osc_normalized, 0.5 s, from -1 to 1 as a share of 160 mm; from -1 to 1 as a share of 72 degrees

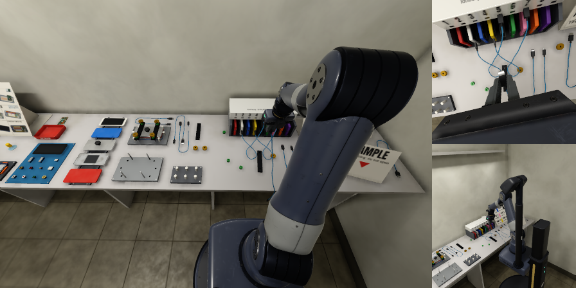R 533 -93 988, 21 1 -98, 9 -100 1, 15. Base. Head 0 52. Camera 16 153 1541, 61 0 -79, 0 -100 0

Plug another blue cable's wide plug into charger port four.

[0.531, 0.108, -0.291, 0.004, 0.002, -0.054, 1.00, 0.000, 0.000, 0.000, 0.000, 0.000]
